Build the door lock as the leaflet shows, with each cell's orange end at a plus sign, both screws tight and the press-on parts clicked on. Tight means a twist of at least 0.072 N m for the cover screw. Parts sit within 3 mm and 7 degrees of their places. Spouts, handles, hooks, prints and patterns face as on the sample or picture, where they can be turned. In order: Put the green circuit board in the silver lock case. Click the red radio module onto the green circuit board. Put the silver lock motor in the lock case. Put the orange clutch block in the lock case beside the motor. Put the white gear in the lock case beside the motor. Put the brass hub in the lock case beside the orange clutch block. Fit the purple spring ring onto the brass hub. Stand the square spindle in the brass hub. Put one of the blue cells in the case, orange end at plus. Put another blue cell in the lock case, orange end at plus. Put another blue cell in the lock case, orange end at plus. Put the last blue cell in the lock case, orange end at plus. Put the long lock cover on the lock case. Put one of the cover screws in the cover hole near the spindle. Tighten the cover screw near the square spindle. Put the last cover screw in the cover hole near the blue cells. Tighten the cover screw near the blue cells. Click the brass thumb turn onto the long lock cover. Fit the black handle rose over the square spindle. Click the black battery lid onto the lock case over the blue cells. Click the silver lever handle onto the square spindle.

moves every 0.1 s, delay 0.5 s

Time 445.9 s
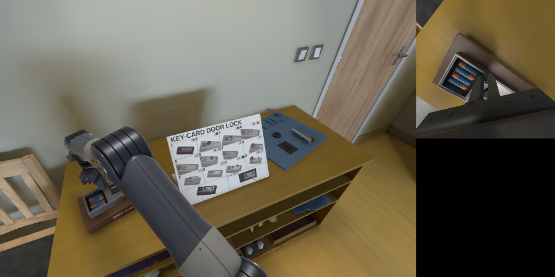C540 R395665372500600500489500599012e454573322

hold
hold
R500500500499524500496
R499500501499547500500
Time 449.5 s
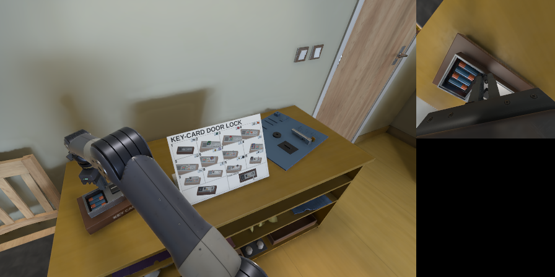C540 R395665372500600500479500598012e455573321

hold
hold
R500500500499523500496
R499500501499547500500
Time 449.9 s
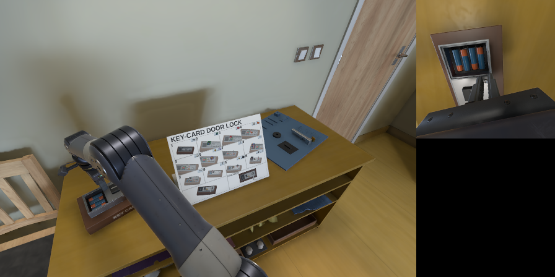C540 R396665371500600500420500560012e455572321

R499500503500556500500
R500500503500556500497
R501500503500556500500
R502500503500557500500
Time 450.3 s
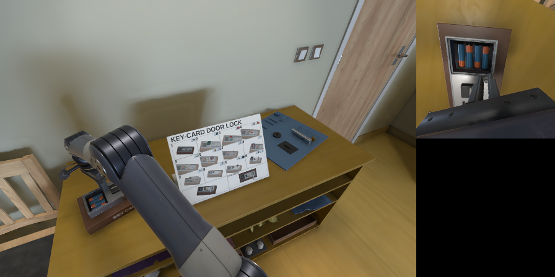C540 R396665370500600500417500555012e455572321

R502500502500557499500
R503500502500557499500
R504500501500556500500
R504500501500557500500
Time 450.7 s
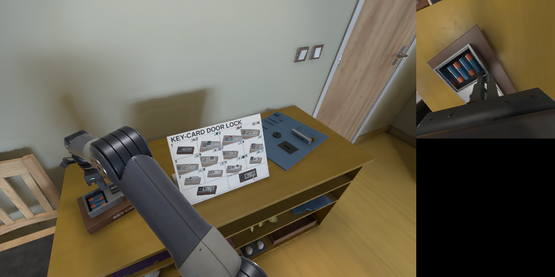C540 R395665372500600500483500599008e455573321

R504500500500557500500
R504500499499556500500
R504500499499557500500
R504500498500553500500
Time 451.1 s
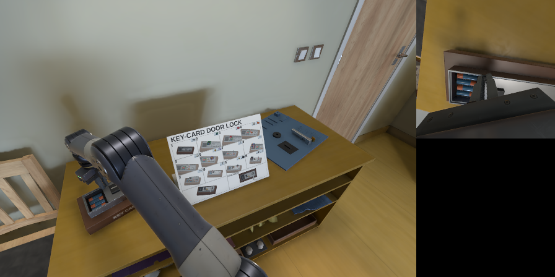C540 R395665373500600500562500578008e455573322

R503500498500533500500
R501500498499513500500
hold
hold
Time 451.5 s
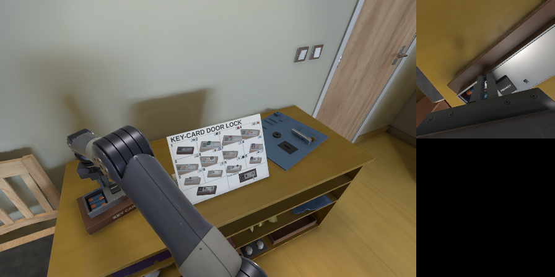C540 R397665374500600500600500506008e456572322

R498500498500477500504
R497500499500454500500
R496500498499445500500
R498500499499445500500
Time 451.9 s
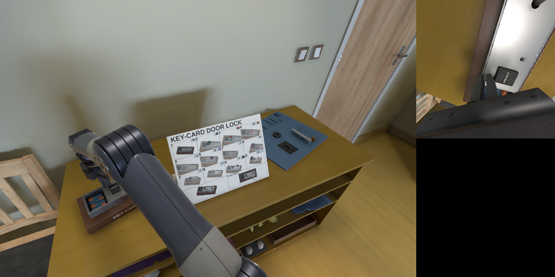C540 R398665374500600500594500467008e456572322

R498500498499445501500
R498500497500445501500
R499500497500444500500
R499500497500443500500
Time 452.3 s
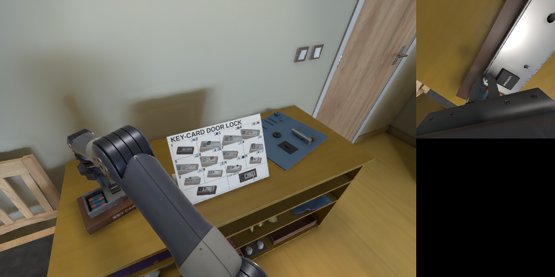C540 R397665373500600501600500510012e455573322

R500500497499444501500
R501500496500445501500
R501500497500445500500
R502500497500445500500
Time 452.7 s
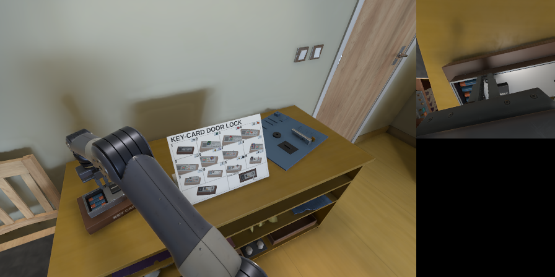C540 R395665373500600500559500581012e454573322

R503500497500444501500
R504500496500448500500
R503500497500467500500
hold
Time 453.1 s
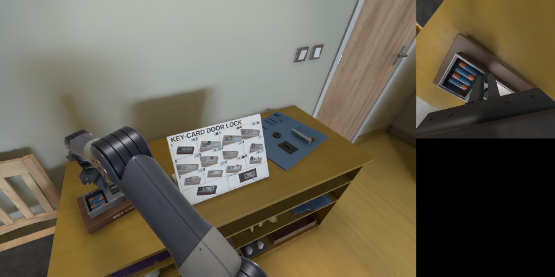C540 R395665372500600500479500598012e454573321

hold
hold
R500500500499524500496
R499500501499548500500
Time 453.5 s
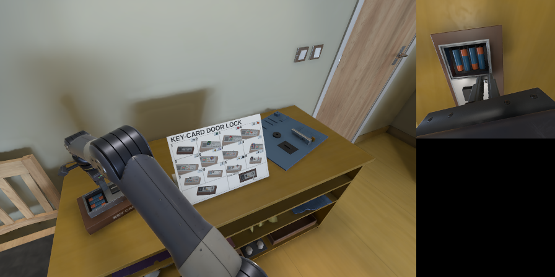C540 R396665371500600500420500560012e455571321

R499500502500556500497
R500500503500557499500
R501500503500558499500
R502500503500558500500
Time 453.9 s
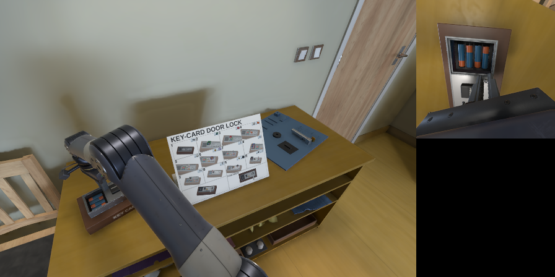C540 R396665371500600500415500552012e455571320

R502500502500557500500
R503500502500557500500
R503500501500558500500
R504500501500554500500
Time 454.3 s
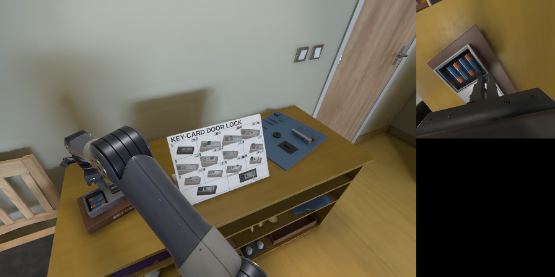C540 R395665372500600500485500599008e455573321

R503500500500533500500
R502500499499512500500
R501500499499503500500
hold
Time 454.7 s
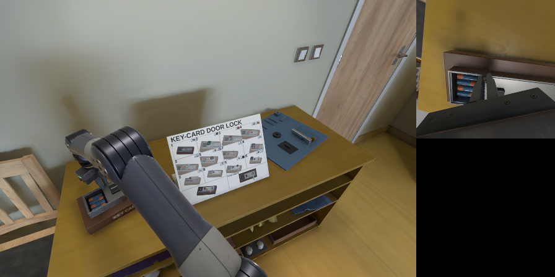C540 R396665373500600500565500576008e455573322

hold
hold
hold
hold
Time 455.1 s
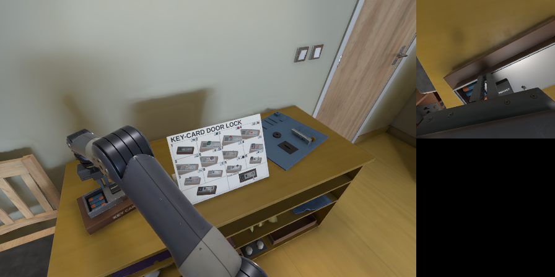C540 R396665373500600500589500545008e455573322

R502500499500523500500
R503500499500545500500
R504500499500553500500
R503500499500550500500
R502500500500531500500
R501500500500512500500
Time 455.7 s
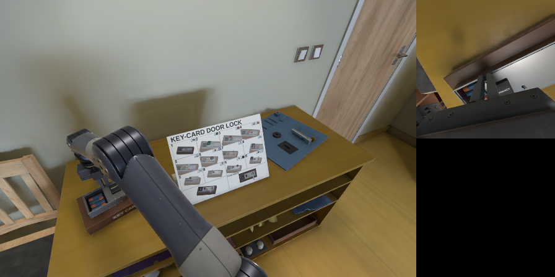C540 R396665373500600500595500532008e455573322

hold
hold
hold
hold
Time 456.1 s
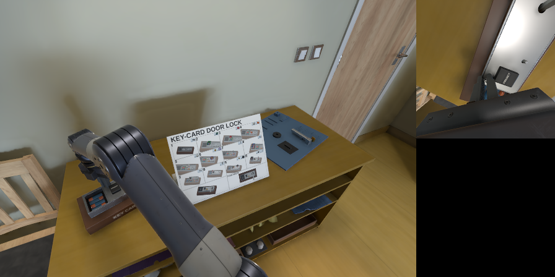C540 R397665373500600500595500469008e456572322

hold
R501500500500500500504
hold
hold
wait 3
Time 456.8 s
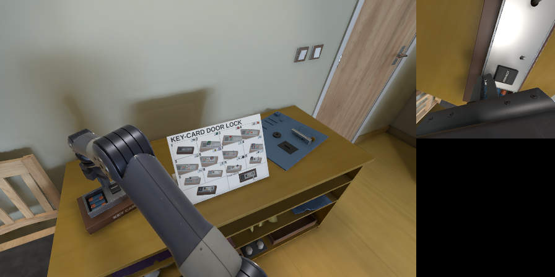C540 R397665373500600500594500466008e456572322

R502494500
R502488500
R503476500
R507465500
R522466499500498500500
R536472498500496500500
R545478497500496500500
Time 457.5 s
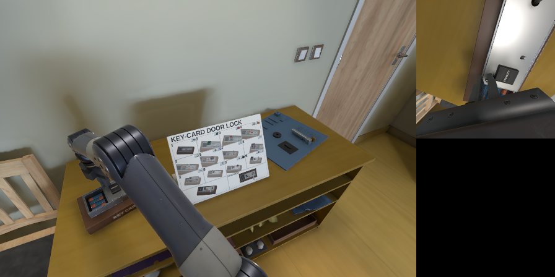C540 R397665373500600500594500467012e456572322

R550484496499496500500
R552488496499495500500
R553489496500494500500
R553490496500494500500
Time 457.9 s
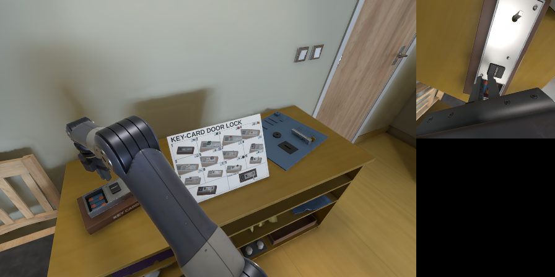C540 R406651373500600500595500469012e464561318

R552490497500494500500
R552490497500494499500
R552491496500494499500
R551492497500494500500
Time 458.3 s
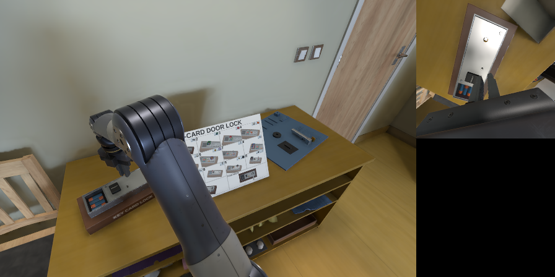C540 R428645371500600500597500477012e478549313

R551491500500494500500
R551492503500495499500
R550494505500495499500
R545496507500496500500
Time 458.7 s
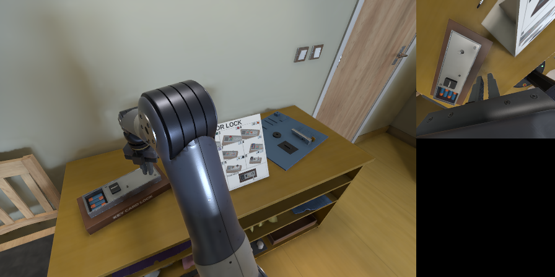C540 R447641369500600500599500485012e488542309

R536498509500498500500
R520499506500499499500
hold
hold
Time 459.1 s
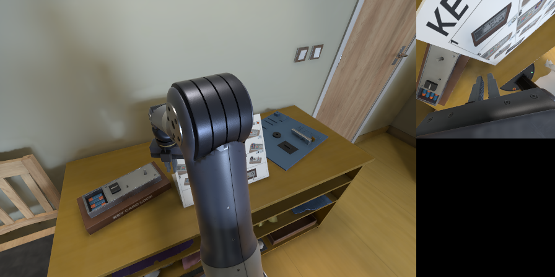C540 R470638370500600500600500493012e499537303

hold
hold
hold
R500500500
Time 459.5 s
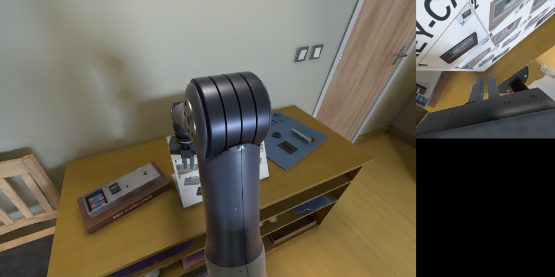C540 R482637372500600500600500497012e504536302

R500501500
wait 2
R500499499
hold
B500498500
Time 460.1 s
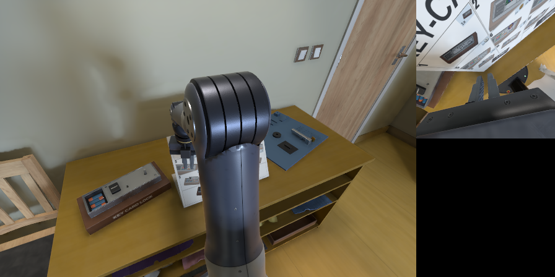C540 R482637372500600500600500496012e504536302

B498491500
B496480500
B495470500
B494461500
B492453500
B490446500
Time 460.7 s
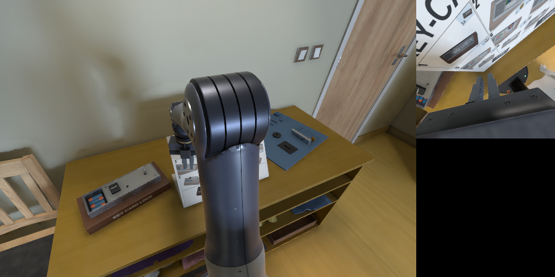C540 R482637372500600500600500496012e504536302

B489442499
B489438499
B489435500
B489434500
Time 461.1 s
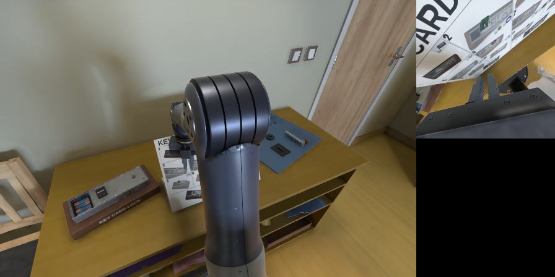C540 R482637372500600500600500496012e502536301

B488434500
B489437500
B490443500
B491447500
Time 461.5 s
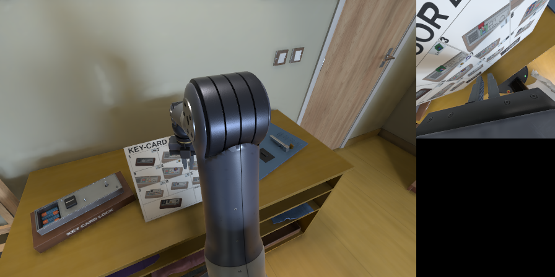C540 R482637372500600500600500496012e501536301

B492454500
B493462499
B495471499
B496481500
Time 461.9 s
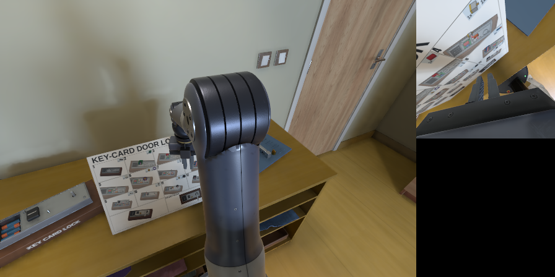C540 R482637372500600500600500496012e504536302

B498491500
hold
hold
hold
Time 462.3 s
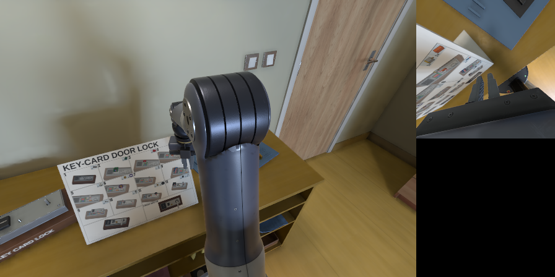C540 R482637372500600500600500496012e503536302

hold
R507502504500499500510
R515504510
R525508517500498500500
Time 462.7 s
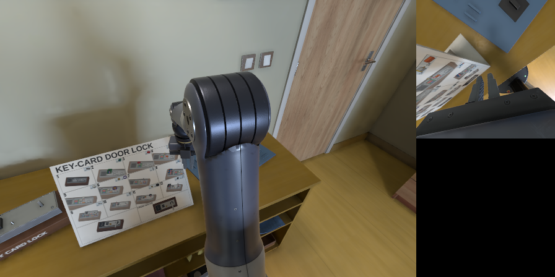C540 R482637372500600500600500496012e504536302

R533511522500496500500
R539512526500495500500
R541513527500495500500
R542513528501495500500
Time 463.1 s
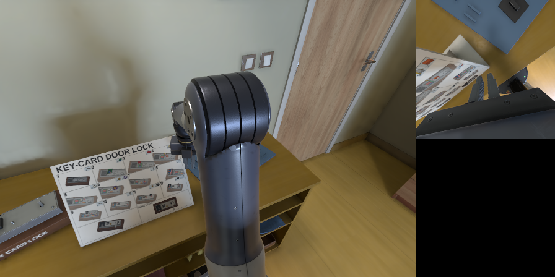C540 R484638374500600500600500497016e504536303

R543514528501494500500
R543514528500494500500
R541513528500493500500
R541513528501493499500
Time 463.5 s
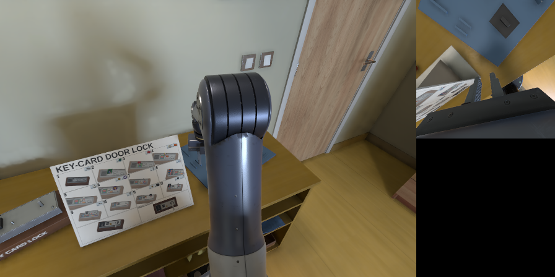C540 R501644385500600500600500504022e509540313

R542513528501493499500
R542513528500494500500
R542513528500494500500
R541514528501494500500
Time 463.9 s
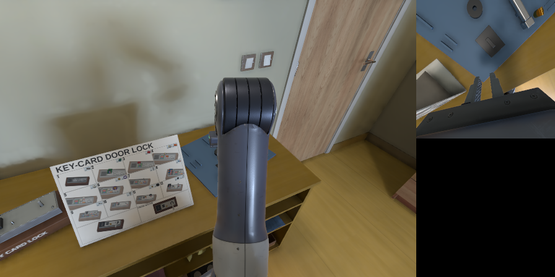C540 R518649395499600499599501512022e514545322

R541514527501494500500
R541515527500494499500
R539517526500495499500
R532521521501496500500
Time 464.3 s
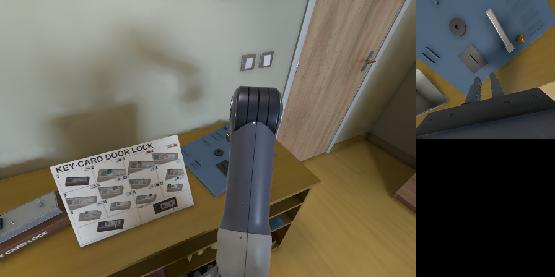C540 R536655408499600499597501522022e523555333

R524523516501497500500
R512520509
R504515502
R500507499
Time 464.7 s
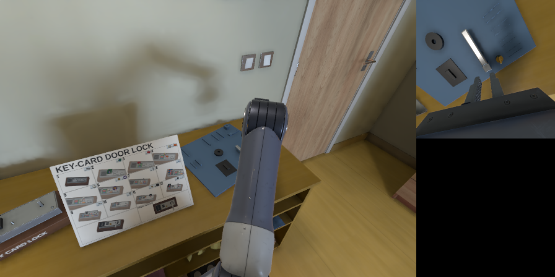C540 R557663421500600499595500532022e534573346

hold
hold
hold
hold
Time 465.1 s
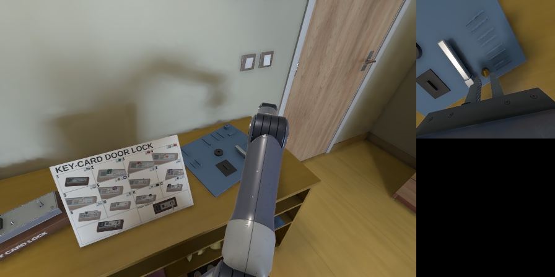C540 R563671425500600500594501535022e538582350

hold
hold
R499499499
hold
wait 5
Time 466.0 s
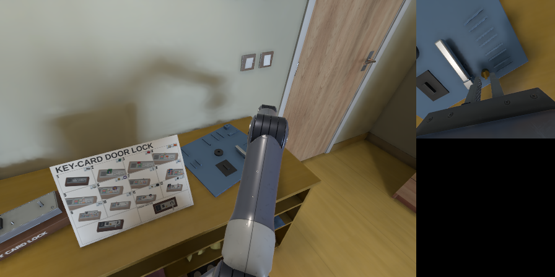C540 R563673425500600500594500534022e538583351

R500502498
R500505498
R499506498
R499507499
R500507499
R500506499
R500506499
R500506499
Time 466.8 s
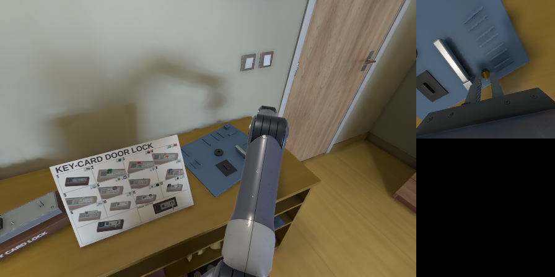C540 R563675425500600500594500534022e538583351

R500503499
hold
hold
R499499499500500500478
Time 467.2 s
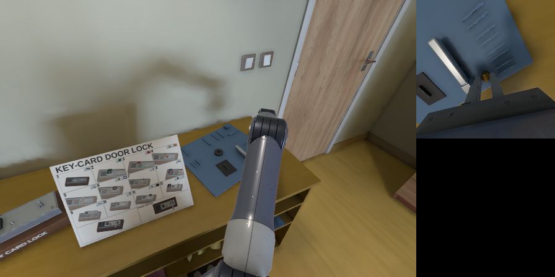C540 R563678425500600500594500534022e539585352

hold
hold
hold
hold
hold
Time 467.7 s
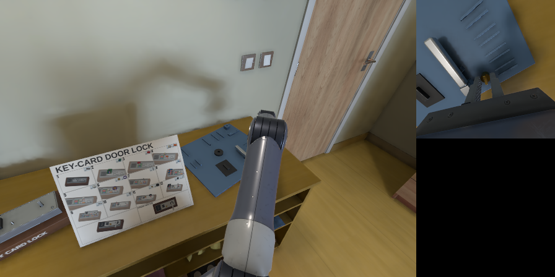C540 R563679425500600500594500534022e539585352

hold
hold
R500494499
R500487499
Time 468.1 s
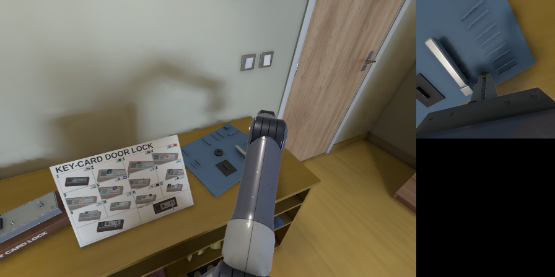C540 R563679425500600500594500534005e539585352

R499477499500499500500
R496470497500497500500
R484467488500494500500
R471468479500492500500
R462472473500489500500
R459479472500488500500
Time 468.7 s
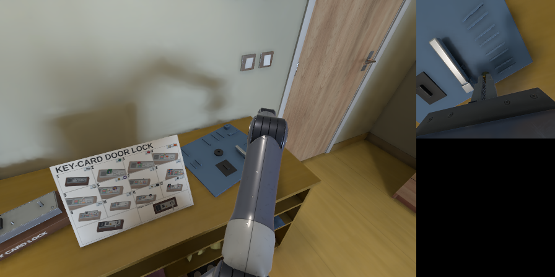C540 R563676425500600500594500535005e539584351

R458483471500487500500
R457485470500486500500
R457485470499485500500
R458485470499485500500
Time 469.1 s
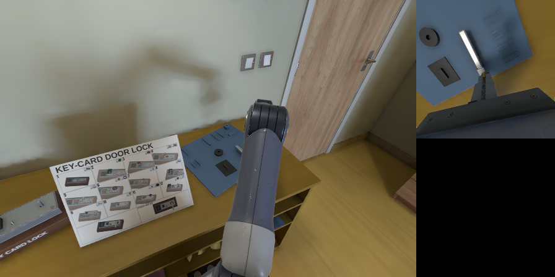C540 R552661418500600500589500546005e532567343

R459485471500485501500
R458485470500484501500
R458485471500483500500
R458485471499483500500
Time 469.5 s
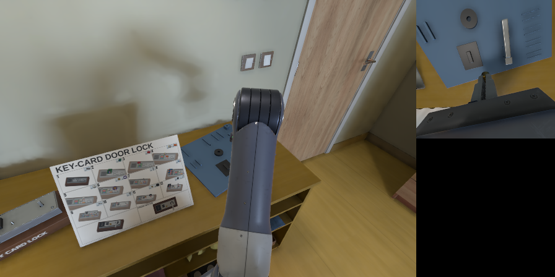C540 R533654405501600500577499564005e522553332

R458485471499484500500
R458486471500484501500
R457487471500483501500
R456488472499483500500
